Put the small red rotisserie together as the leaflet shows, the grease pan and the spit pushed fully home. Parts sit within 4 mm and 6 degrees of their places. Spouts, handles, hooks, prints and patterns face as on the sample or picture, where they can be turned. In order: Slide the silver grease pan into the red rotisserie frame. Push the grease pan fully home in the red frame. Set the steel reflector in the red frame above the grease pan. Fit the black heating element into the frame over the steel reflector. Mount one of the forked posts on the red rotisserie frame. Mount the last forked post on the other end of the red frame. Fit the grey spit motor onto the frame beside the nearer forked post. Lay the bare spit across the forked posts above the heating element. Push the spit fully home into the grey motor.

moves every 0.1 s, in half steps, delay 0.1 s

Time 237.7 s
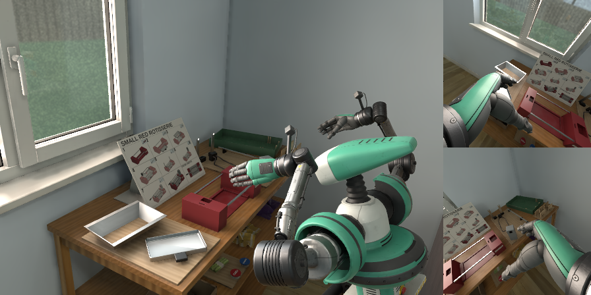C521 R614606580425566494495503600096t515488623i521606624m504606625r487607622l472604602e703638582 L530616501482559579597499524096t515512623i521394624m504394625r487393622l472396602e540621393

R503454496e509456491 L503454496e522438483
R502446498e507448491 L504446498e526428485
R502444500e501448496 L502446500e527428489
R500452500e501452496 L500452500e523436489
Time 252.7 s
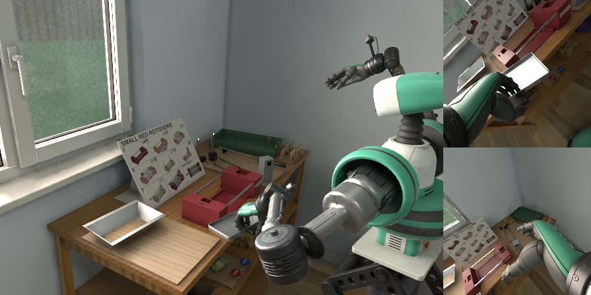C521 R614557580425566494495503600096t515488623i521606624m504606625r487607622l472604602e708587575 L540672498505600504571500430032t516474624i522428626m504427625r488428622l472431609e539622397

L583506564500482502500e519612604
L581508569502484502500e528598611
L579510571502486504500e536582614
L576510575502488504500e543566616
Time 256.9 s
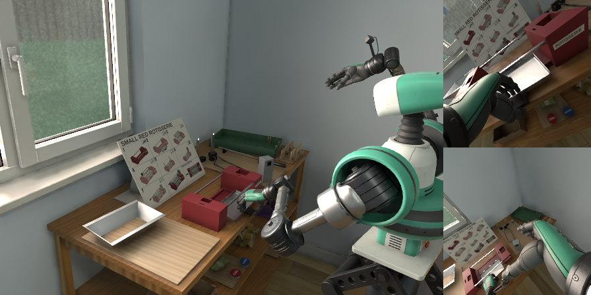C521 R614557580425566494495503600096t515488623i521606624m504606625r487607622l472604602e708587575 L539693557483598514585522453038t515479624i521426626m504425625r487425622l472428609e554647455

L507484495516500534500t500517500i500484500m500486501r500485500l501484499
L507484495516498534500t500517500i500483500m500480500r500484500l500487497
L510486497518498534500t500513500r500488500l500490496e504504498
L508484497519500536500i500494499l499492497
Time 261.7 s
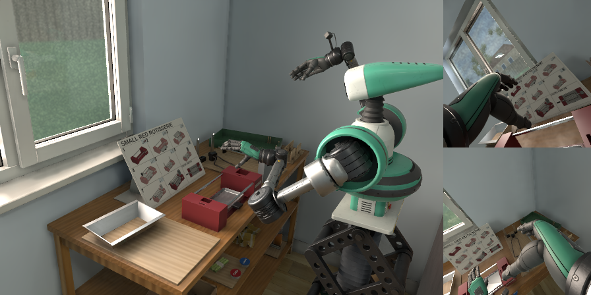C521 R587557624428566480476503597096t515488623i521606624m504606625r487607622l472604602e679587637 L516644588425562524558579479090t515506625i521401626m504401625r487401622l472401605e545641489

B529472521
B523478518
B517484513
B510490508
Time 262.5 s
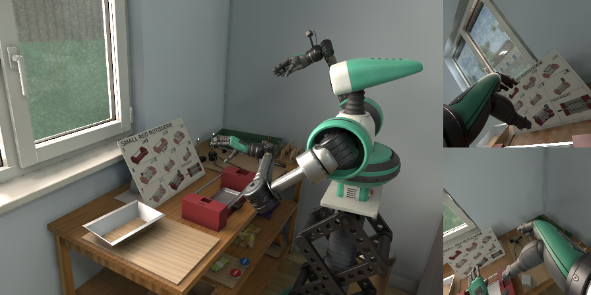C521 R573557640429566474468503595096t515488623i521606624m504606625r487607622l472604602e664587661 L505644598423562518559579484090t515506625i521401626m504401625r487401622l472401605e543641502

hold
hold
R498500498498500500500
R495502489494496501500
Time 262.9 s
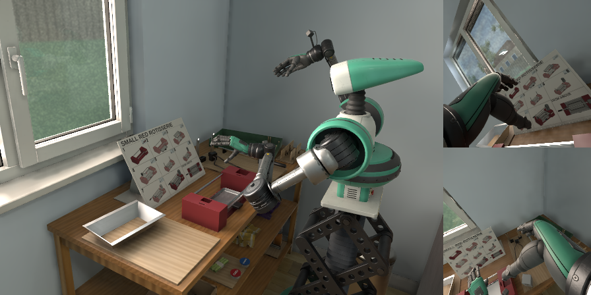C521 R573557640429566474468503595096t515488623i521606624m504606625r487607622l472604602e664587661 L505644598423562518559579484090t515506625i521401626m504401625r487401622l472401605e543641502

R487508479486492502500
R480516468474488503500
R472520457462482505500
R469520445450480504500
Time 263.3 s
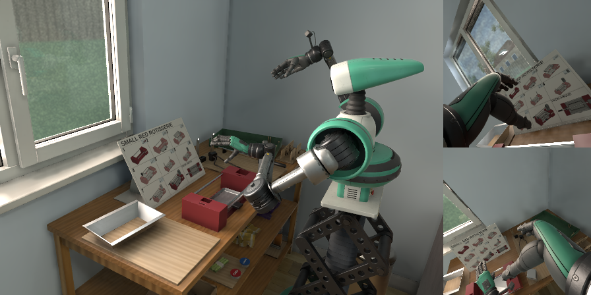C521 R570559634430560461461515591096t515488623i521606624m504606625r487607622l472604602e664588661 L505644598423561518559579484090t515506625i521401626m504401625r487401622l472401605e543641502

R468518435438478504500
R469512429424478501500
R473500429411480499500
R476488434399484496500e496530500
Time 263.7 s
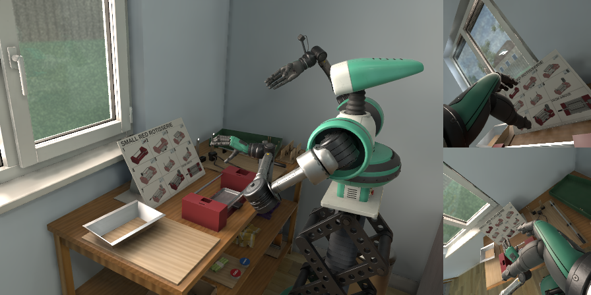C521 R563561619438531427448553567096t515488623i521606624m504606625r487607622l472604602e664592661 L505644598423561518559579484090t515506625i521401626m504401625r487401622l472401605e543641502

R477476446386486490500
R476464469373490484500
R472454499364496479500
R466456532359502471500
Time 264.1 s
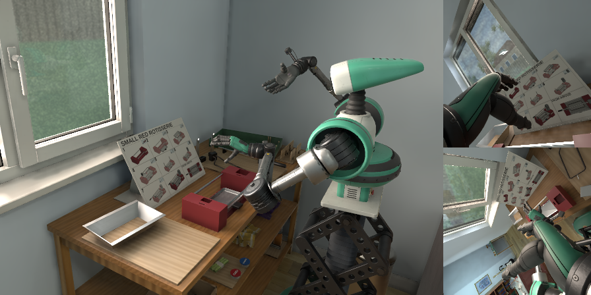C521 R558553609445467423451587498096t515488623i521606624m504606625r487607622l472604602e663599661 L505644598423561518559579484090t515506625i521401626m504401625r487401622l472401605e543641502

R458468568352506464500
R448490603348508458500
R442524632347512454500
R442562648349516452500
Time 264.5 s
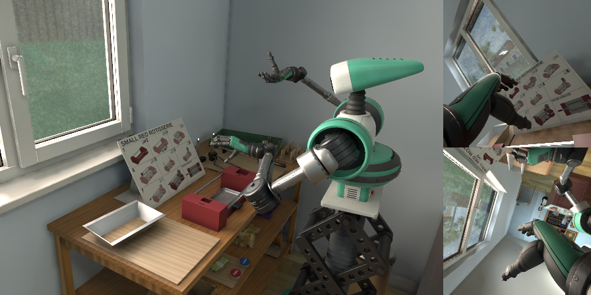C521 R550546624430432477468558425096t515488623i521606624m504606625r487607622l472604602e665604660 L505644598423561518559579484090t515506625i521401626m504401625r487401622l472401605e543641502

R448600652351520450500
R459636644355522452500
R474664630361526451500
R491684608369528452500
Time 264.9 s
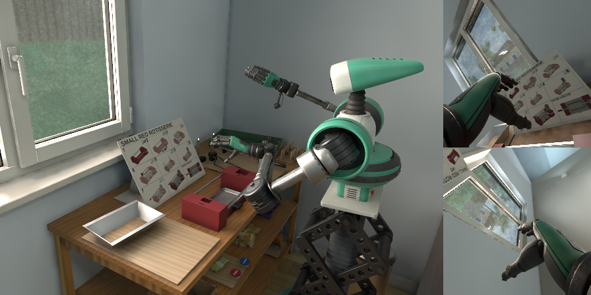C521 R538567658414476544462473412096t515488623i521606624m504606625r487607622l472604602e669610658 L505644598423561518559579484090t515506625i521401626m504401625r487401622l472401605e543641502

R508692584379530453500e521522487
R525688557390532455500e519522488
R536678534402530458500e519514490
R542656517415530462500
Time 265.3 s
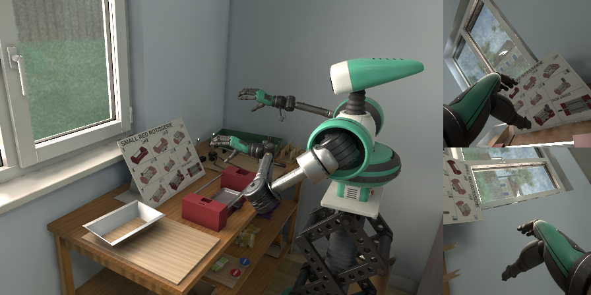C521 R541614677432557547429434477096t515488623i521606624m504606625r487607622l472604602e674615655 L505644598423562518559579484090t515506625i521401626m504401625r487401622l472401605e543641502

R545632503429526466500
R542604495444522473500
R535578492459518477500e509504495
R525552491472512483500e505506495
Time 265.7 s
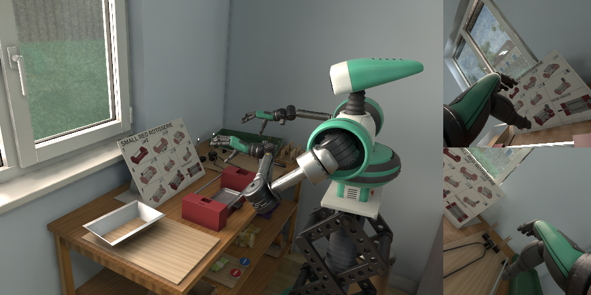C521 R549639677452585523416448517096t515488623i521606624m504606625r487607622l472604602e677615654 L505644598423561518559579484090t515506625i521401626m504401625r487401622l472401605e542641502

R513528494485506492500
R506510497494502497500
hold
R500498500
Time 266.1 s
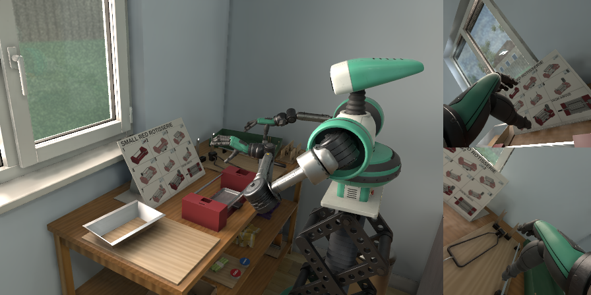C521 R553647676460591513414458529096t515488623i521606624m504606625r487607622l472604602e678616653 L505644598423561518559579484090t515506625i521401626m504401625r487401622l472401605e543641502

hold
hold
L498498500498500498500m500501500r500499500l500501500
L492494501487500492500t500494500i500505500m500506500r500505500l500505502
L484490502476500483500t500489500i500511500m500512500r500511500l500509504
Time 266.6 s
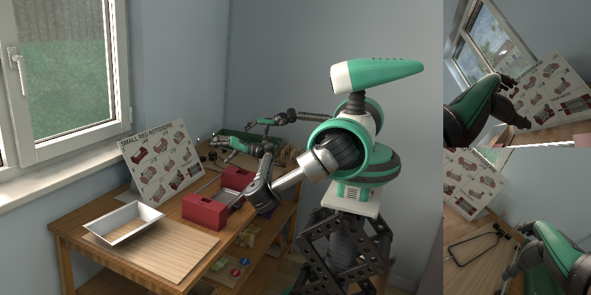C521 R553647676460591513414458529096t515488623i521606624m504606625r487607622l472604602e677616653 L504643598425564515561577481086t515504625i521402626m504403625r487402622l473405607e542641502

L477496495471500477500t500489500i500511500m500512500r500511500l500512502
L474508483471502475500t500490500i500510500m500512500r500511499l500512501
L473518475471504475500t500490500i500511500m500512500r500511500l500511500
L472524469472506473500t500490500i500511500m500511500r500512500l499503500
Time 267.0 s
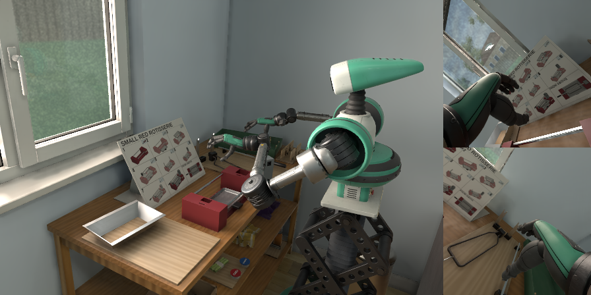C521 R553647676460591513414458529096t515488623i521606624m504606625r487607622l472604602e677616653 L500645595437578501573559466057t515490625i521417626m504419625r487417622l473421610e540638502

L474528467474508473500t500491500i500506500m500505500r500505500l500503500e485484476
L475530465474510473500t500498500i500505500m500503500r500504500
L477530463476512473500t500497500
L479532462478514472500r500502500
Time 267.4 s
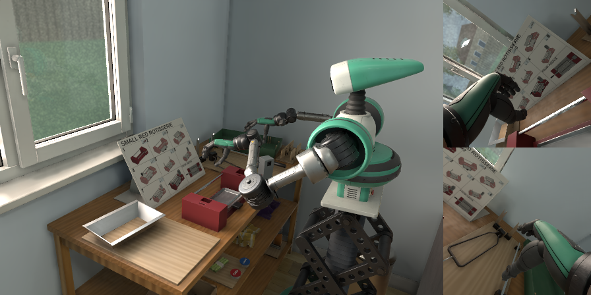C521 R553647676460591513414458529096t515488623i521606624m504606625r487607622l472604602e677616653 L495652587454588489580536452042t515483625i521425626m504425625r487425622l473424610e537635497

L483532460482516470500t500492499i500505499m500503500
L485530460484516470500t500498500i500501500m500501500
L487528459488520471500i500499500
L487526457490522471500m500499500
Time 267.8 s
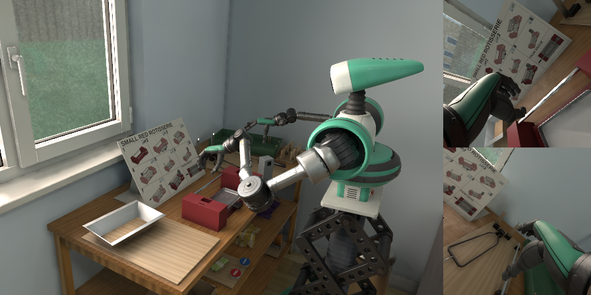C521 R553647676460591513414458529096t515488623i521606624m504606625r487607622l472604602e678616653 L492659578472595483578512439037t515479625i521427626m504427625r487425622l473424610e536634489

L486524455494524470500
L488522455498524470500
L488518453505526473500
L486514453509526475500
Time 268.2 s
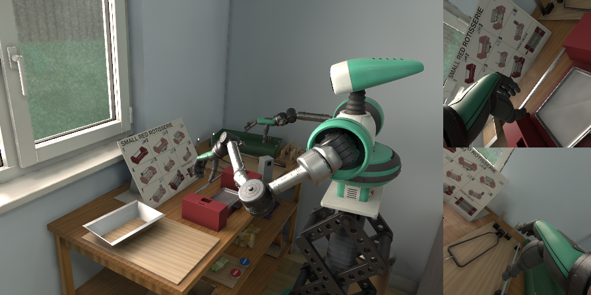C521 R553647676460591513414458529096t515488623i521606624m504606625r487607622l472604602e677616653 L491663570488598484569497427038t515480625i521426625m504426625r487425622l473424610e536632481

L482510450515526478500
L480504450522526481500
L475500445526524485500
L469494443529522490500
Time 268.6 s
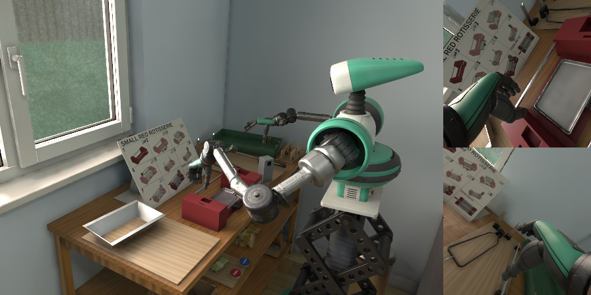C521 R553647676460591513414458529096t515488623i521606624m504606625r487607622l472604602e678616653 L487665558502600501551500414038t515480625i521426625m504426625r487425622l473424610e539629466

L462490440534516496500
L456488437536512502500e525488442
L451486431535506508500
L445486428536500512500
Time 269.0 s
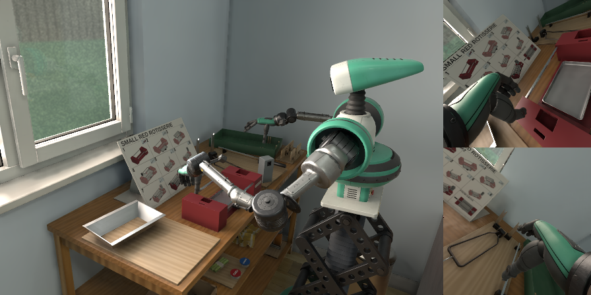C521 R553647676460591513414458529096t515488623i521606624m504606625r487607622l472604602e678616653 L477662546501597525543522412038t515480625i521426625m504426625r487425622l473424610e544627454

L443490427534496516500
L440496425532492518500
L443504427529488521500
L443510429527484523500
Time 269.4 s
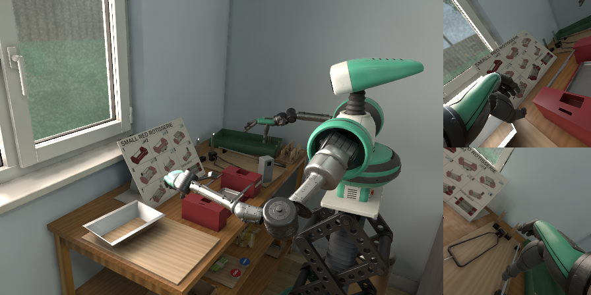C521 R553647676460591513414458529096t515488623i521606624m504606625r487607622l472604602e678616653 L464660530487587547543548423038t515480625i521426625m504426625r487425622l473424610e551631449

L447518432523480523500
L452524435519478524500
L458528439515474524500
L465532442513472525500
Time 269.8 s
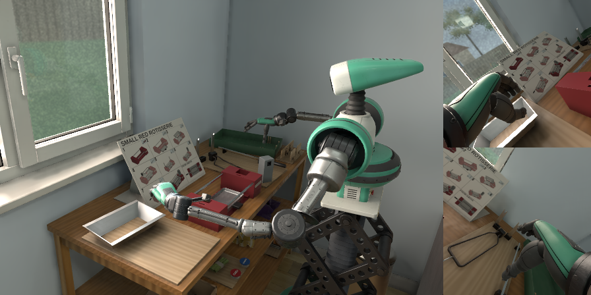C521 R553647676460591513414458529096t515488623i521606624m504606625r487607622l472604602e678616653 L453664516464575555544566439038t515480625i521426625m504426625r487425622l473424610e559641452

L471536441511470523500
L473538441509470521500
L477540446506472519500
L482542456504478516500
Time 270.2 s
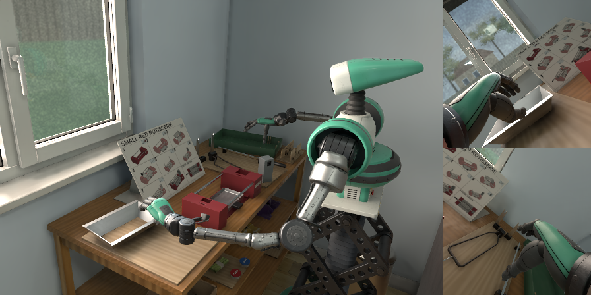C521 R553647676460591513414458529096t515488623i521606624m504606625r487607622l472604602e678616653 L447672504442564550544576453038t515480625i521426625m504426625r487425622l473424610e566651460

L491528475503486508500
hold
L500500500
hold
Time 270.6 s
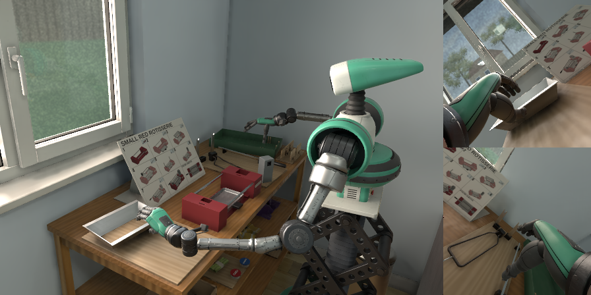C521 R553647676460591513414458529096t515488623i521606624m504606625r487607622l472604602e677616653 L445676500437562547544578456038t515480625i521426625m504426625r487425622l473424610e567654464

L498502500
L481512496498500500500
L467524494498498500500
L466528500
L471526508
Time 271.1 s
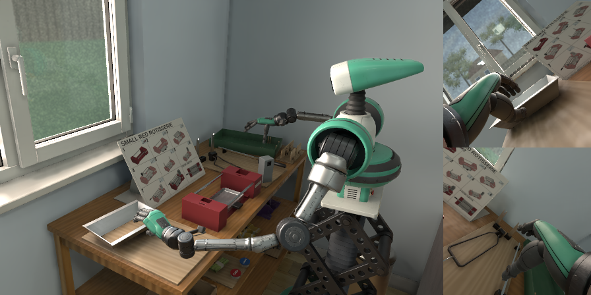C521 R553647676460591513414458529096t515488623i521606624m504606625r487607622l472604602e678616653 L442679500437562546544578456038t515480625i521426625m504426625r487425622l473424610e563653466

L475520511
L479516513
L487510510
hold
